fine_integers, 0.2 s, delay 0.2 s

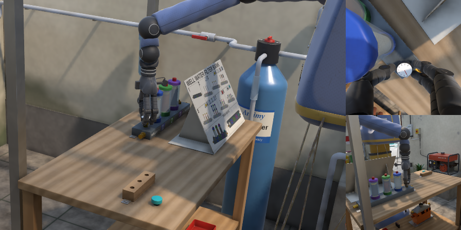R 801 -276 75, -1 0 -100, -71 70 0, 38, tips 0 -31 177, 15 30 178, -15 30 178. Base. Camera -21 1427 798, 36 -87 -35, -91 -41 8
80109,-27643,7532,12118,-28917,31,3815,0,-3061,17655,1517,2988,17804,-1517,3020,17809,0,0,0

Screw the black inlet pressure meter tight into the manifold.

80187,-27461,7585,22562,-21770,49,4217,0,-3316,17656,1517,3173,17801,-1517,3090,17804,0,2,0
